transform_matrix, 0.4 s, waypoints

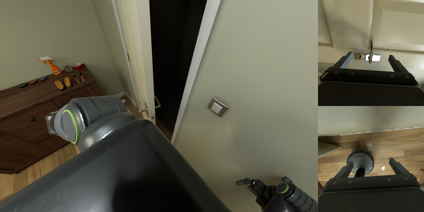R 425 -234 975, 0 0 -100, 0 -100 0, 110. L 206 583 1019, 94 -34 0, 0 0 100, 110. Camera 99 61 1635, 39 48 -79, 78 -63 0
right matrix: 1.000 0.000 -0.002 0.425 0.000 -1.000 -0.002 -0.234 -0.002 0.002 -1.000 0.975; gripper: 0.110
left matrix: 0.343 -0.003 0.939 0.206 0.939 0.000 -0.343 0.583 0.001 1.000 0.003 1.019; gripper: 0.110

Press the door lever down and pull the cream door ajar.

done
